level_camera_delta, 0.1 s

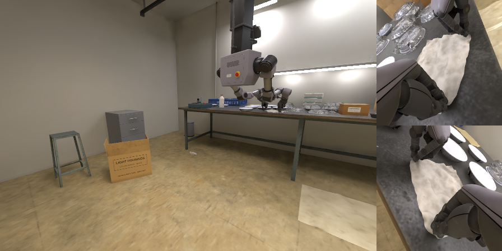R 1014 213 1629, -1 100 -7, 22 7 97, 0, tips 14 48 124, 21 53 126, 5 46 124, -12 43 56, -28 40 51. L 916 212 1788, -7 100 2, -98 -7 20, 0, tips 14 -43 125, 21 -51 126, 5 -46 124, -12 -43 55, -28 -40 51. Base. Camera 1037, -1 21 98, 100 2 0

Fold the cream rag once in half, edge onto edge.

R500486500t507538477i498478489m500484488r500499501l500500500 L500486500t507461477i498524488m500516489r500500500l500500500 B500500500
